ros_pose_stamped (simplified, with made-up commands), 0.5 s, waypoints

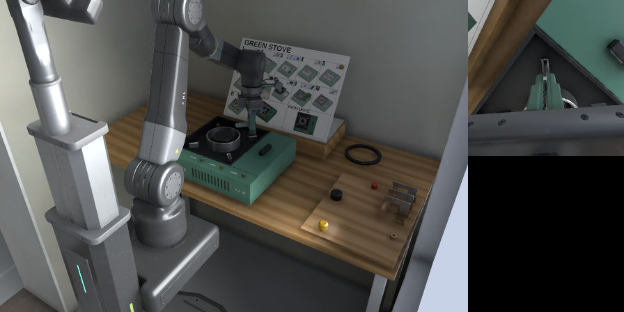R 521 -27 125, 0 0 -100, -73 -69 0, 3. Base. Camera -581 -654 829, 71 45 -55, 53 -85 -1
pose: {position: {x: 0.5207, y: -0.0272, z: 0.1253}, orientation: {x: 0.919, y: -0.395, z: -0.002, w: 0.000}}
gripper: {position: 0.0029}
base: {forward: 0.0000, left: 0.0000, turn_left: 0.000}

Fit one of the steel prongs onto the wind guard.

pose: {position: {x: 0.5209, y: -0.0280, z: 0.1238}, orientation: {x: 0.918, y: -0.395, z: -0.002, w: -0.001}}
gripper: {position: 0.0000}
base: {forward: -0.0003, left: 0.0002, turn_left: 0.000}
